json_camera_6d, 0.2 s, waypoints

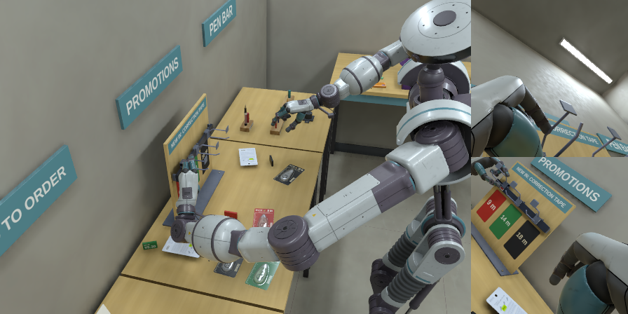R 209 -143 1994, -53 66 52, -83 -30 -47, 41, tips 21 15 153, 21 100 155, 9 55 93. L -160 29 1598, -5 -57 82, 4 82 57, 24, tips 21 -26 153, 22 -87 155, 9 -54 84. Base. Camera 1183, -4 -83 -56
{"right": {"position": [0.209, -0.143, 1.994], "rotation": [0.157, 0.685, -0.711, -0.831, -0.297, -0.470], "gripper": 0.041, "thumb": [0.021, 0.015, 0.153], "index": [0.021, 0.100, 0.155], "middle": [0.009, 0.055, 0.093]}, "left": {"position": [-0.160, 0.029, 1.598], "rotation": [0.998, -0.060, 0.016, 0.040, 0.819, 0.573], "gripper": 0.024, "thumb": [0.021, -0.026, 0.153], "index": [0.022, -0.087, 0.155], "middle": [0.009, -0.054, 0.084]}, "base": [0.000, 0.000, 0.000]}

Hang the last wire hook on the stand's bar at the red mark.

{"right": {"position": [0.210, -0.143, 1.994], "rotation": [0.157, 0.685, -0.711, -0.831, -0.297, -0.470], "gripper": 0.042, "thumb": [0.021, 0.015, 0.153], "index": [0.021, 0.100, 0.155], "middle": [0.009, 0.055, 0.093]}, "left": {"position": [-0.160, 0.037, 1.603], "rotation": [0.998, -0.060, 0.016, 0.040, 0.818, 0.574], "gripper": 0.009, "thumb": [0.021, -0.030, 0.153], "index": [0.023, -0.083, 0.155], "middle": [0.009, -0.054, 0.083]}, "base": [0.000, 0.000, 0.000]}
